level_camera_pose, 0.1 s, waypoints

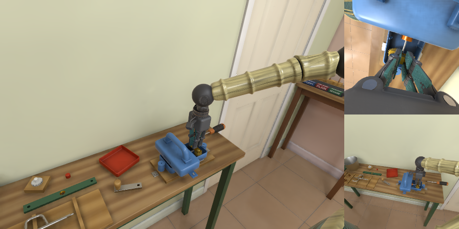R 143 568 682, 1 100 0, -56 0 83, 12. Base. Camera 1514, 4 53 84, 100 -7 0
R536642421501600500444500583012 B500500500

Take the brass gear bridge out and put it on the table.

R542637422501600500444500583008 B500500499
